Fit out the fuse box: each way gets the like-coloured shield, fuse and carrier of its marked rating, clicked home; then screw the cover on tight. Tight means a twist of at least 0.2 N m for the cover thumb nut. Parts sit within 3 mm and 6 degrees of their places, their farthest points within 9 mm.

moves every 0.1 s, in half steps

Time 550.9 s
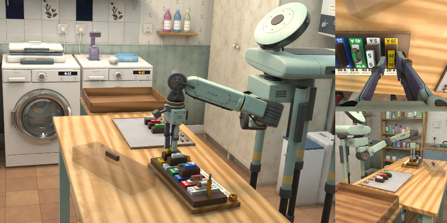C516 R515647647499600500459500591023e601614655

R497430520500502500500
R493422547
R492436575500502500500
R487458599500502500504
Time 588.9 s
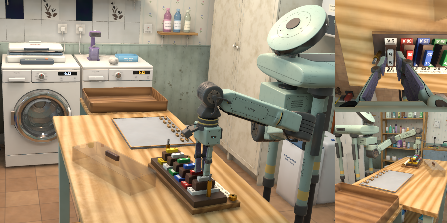C516 R540645590500600500459501591023e620614618

R493500535 B502517500
R493498537 B502518500
R494500533 B502517500
R494500533 B502517500
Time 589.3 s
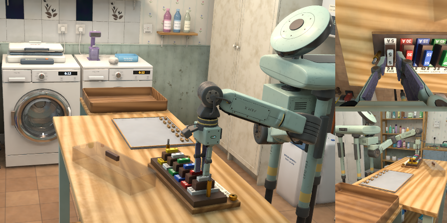C516 R540645590500600500459500591023e623613611

R494500533 B502516500
R493500535 B502517500
R494500531 B502516500
R494500529 B501515500
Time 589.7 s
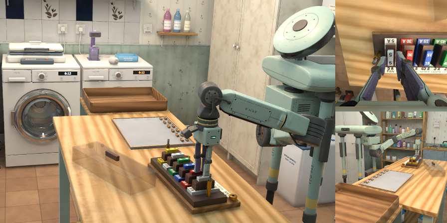C516 R540645590500600500459500591023e624613605

R494500531 B501515500
R494500527 B501514500
R494500525 B502513500
R494500525 B502512500
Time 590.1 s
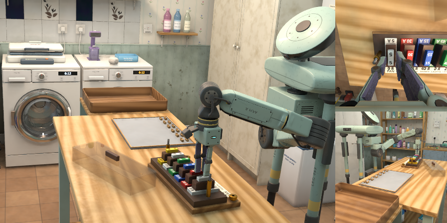C516 R540645590500600500459500591023e625612599

R496500524 B501512500
R498500522 B501511500
R497500520 B501511500
R495500518 B501509500
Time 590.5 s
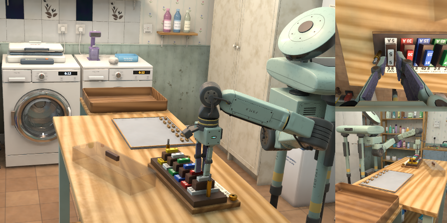C516 R540645590500600500459500591023e626612595

R495500516 B501509500
R499500514 B501507500
R497500512 B501507500
R497500510 B501505500
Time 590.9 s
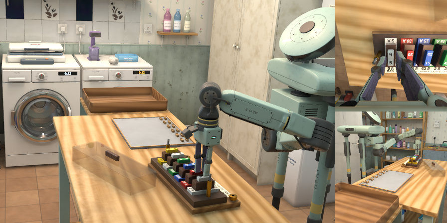C516 R540645590500600500459500591023e626611592

R499500510 B500505500
R499500508 B500504500
hold
R500500502
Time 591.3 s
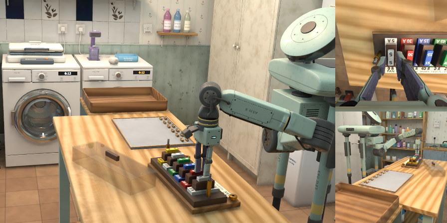C516 R540645590500600500459500591023e626611590

R500500502
hold
hold
R500498500
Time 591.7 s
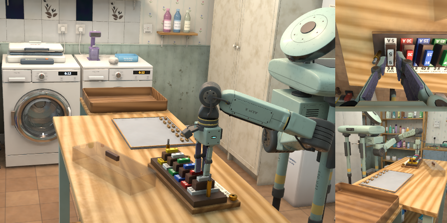C516 R540645590500600500459500591023e626611590

R496490502500504500500
R488478507502508502505
R467472520504518504500
R444472534504528506500
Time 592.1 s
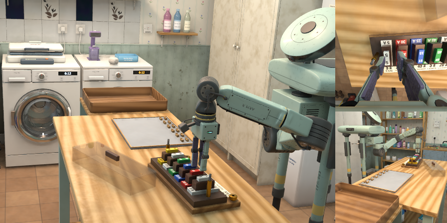C516 R536640593499600502468498595028e623610591

R425480544505534508500
R417486548505536508500
R414492553505538510500
R412496553505540510500
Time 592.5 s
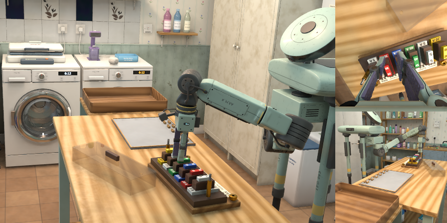C516 R519638603494600506493493600028e608610591

R414498553505538510500
R414498553505538510500
R414500553503538512500
R412500553503538514500
